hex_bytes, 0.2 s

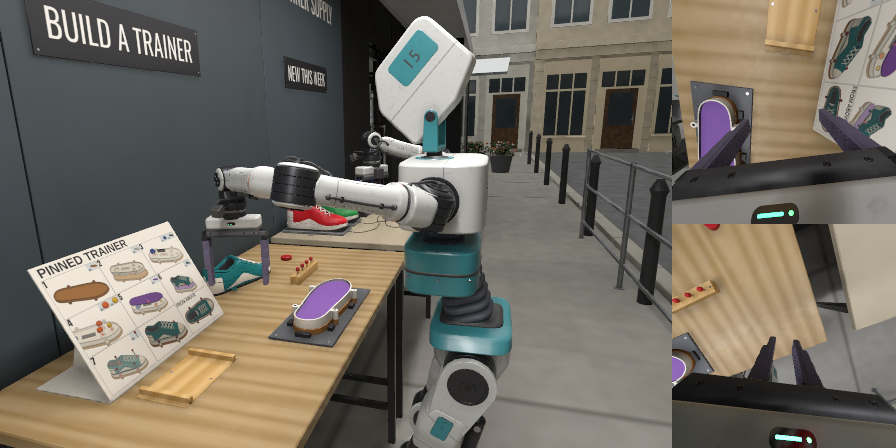R 125 334 1640, 0 100 0, 75 1 66, 31. L -260 389 1078, 0 100 -1, -100 0 5, 128. Base. Camera 526, -1 23 97, 100 3 0

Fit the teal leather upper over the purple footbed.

800800800800800800C248008008008008008000008028007F5
